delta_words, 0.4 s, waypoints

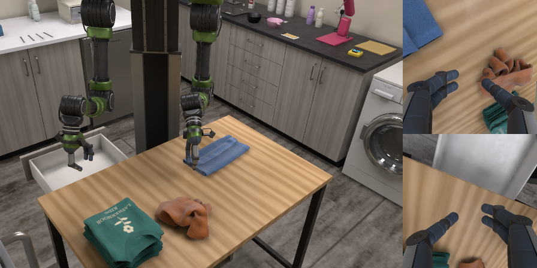R -407 922 1147, 18 97 15, 34 -20 92, 39, tips 0 -28 145, 12 28 147, -12 27 147. L 12 911 1154, 0 96 -30, 20 -29 -94, 39, tips 0 29 146, 12 -27 146, -12 -27 147. Base. Camera 1851, 3 56 83, 100 -5 0

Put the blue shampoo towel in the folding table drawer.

R right 178 up 8 away 11 tipaway 1 ccw 26 tipleft 7 close 1t500500500m500500500 L left 28 down 7 away 33 tipaway 27 ccw 4 tipleft 2 open 1t500500500i500500500m500500500
